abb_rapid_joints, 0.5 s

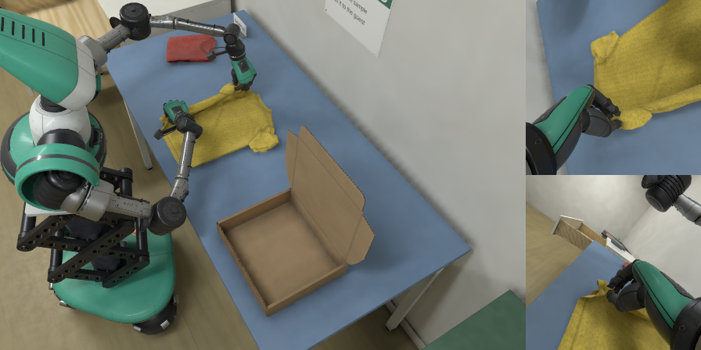R joints 62 11 -75 93 98 -42 -49, 332 237 44, -17 48 -86, -22 83 51, 0, tips 15 42 122, 21 57 125, 4 57 125, -13 52 122, -28 55 110. L joints 108 48 -104 70 104 -71 -43, 602 311 87, -13 38 -92, -45 80 40, 1, tips 15 -36 125, 23 -51 126, 4 -52 126, -13 -47 121, -28 -49 109. Torso joints 201. Base. Camera 417 -942 1194, 14 59 -80, 98 -21 1
T_ROB_R: MoveAbsJ [61.5,11.3,-75.4,93.4,98.5,-42.3,-48.6], vmax, fine, tool0;
T_ROB_R: g_MoveTo 0.0;
T_ROB_R: Set_thumb [15.3,42.3,122.4];
T_ROB_R: Set_index [20.7,57.2,125.3];
T_ROB_R: Set_middle [4.3,56.6,125.1];
T_ROB_R: Set_ring [-12.7,52.4,122.0];
T_ROB_R: Set_little [-27.9,54.7,109.6];
T_ROB_L: MoveAbsJ [108.2,47.7,-104.2,70.0,104.3,-71.3,-43.0], vmax, fine, tool0;
T_ROB_L: g_MoveTo 0.7;
T_ROB_L: Set_thumb [15.1,-35.7,125.0];
T_ROB_L: Set_index [23.0,-51.0,125.8];
T_ROB_L: Set_middle [3.9,-51.8,125.7];
T_ROB_L: Set_ring [-12.7,-46.7,121.5];
T_ROB_L: Set_little [-27.6,-48.8,109.2];
Set_torso [200.9];
Set_base [0.0,0.0,0.0];

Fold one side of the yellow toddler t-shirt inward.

T_ROB_R: MoveAbsJ [51.3,13.6,-68.2,91.7,108.8,-44.1,-66.0], vmax, fine, tool0;
T_ROB_R: Set_thumb [16.4,53.4,118.3];
T_ROB_R: Set_index [20.1,48.4,122.2];
T_ROB_R: Set_middle [4.5,51.6,123.2];
T_ROB_R: Set_ring [-12.7,52.2,122.0];
T_ROB_R: Set_little [-27.1,54.0,109.6];
T_ROB_L: MoveAbsJ [106.9,36.3,-107.8,63.8,100.3,-72.9,-38.0], vmax, fine, tool0;
T_ROB_L: g_MoveTo 0.0;
T_ROB_L: Set_thumb [16.6,-55.6,117.9];
T_ROB_L: Set_index [20.3,-39.2,120.9];
T_ROB_L: Set_middle [4.1,-46.4,123.4];
T_ROB_L: Set_ring [-12.7,-47.0,121.4];
T_ROB_L: Set_little [-27.6,-49.5,109.2];
Set_base [0.1,-0.2,0.0];
